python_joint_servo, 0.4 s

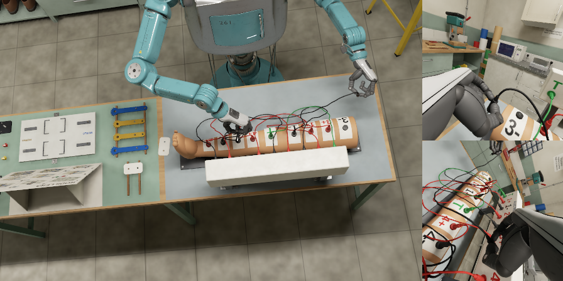R joints 73 29 -69 97 63 -61 -21, 538 -44 264, 38 -9 -92, 20 98 -1, 1, tips 17 35 106, 19 58 108, 6 45 63. L joints -19 20 29 125 35 -42 60, 426 413 214, 71 -45 -54, -59 -80 -9, 2, tips 18 -34 106, 19 -57 107, 7 -45 65. Torso joints 389. Base. Camera 1070 14 1808, -32 -10 -94, 8 99 -13
right.servo_j([1.279, 0.508, -1.212, 1.700, 1.103, -1.060, -0.373])
right.gripper.move(0.001)
right.move_thumb(0.017, 0.035, 0.106)
right.move_index(0.019, 0.058, 0.108)
right.move_middle(0.006, 0.045, 0.063)
left.servo_j([-0.337, 0.357, 0.512, 2.190, 0.602, -0.742, 1.048])
left.gripper.move(0.002)
left.move_thumb(0.018, -0.034, 0.106)
left.move_index(0.019, -0.057, 0.107)
left.move_middle(0.007, -0.045, 0.065)
torso.move(0.389)
base.move(0.000, 0.000, 0.000)

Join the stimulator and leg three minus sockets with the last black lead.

right.servo_j([1.329, 0.404, -1.179, 1.415, 1.361, -1.038, -0.791])
right.gripper.move(0.000)
right.move_thumb(0.018, 0.041, 0.104)
right.move_index(0.020, 0.052, 0.105)
left.servo_j([-0.242, 0.231, 0.497, 2.136, 0.570, -0.691, 1.122])
left.gripper.move(0.000)
left.move_thumb(0.018, -0.036, 0.105)
left.move_index(0.019, -0.054, 0.106)
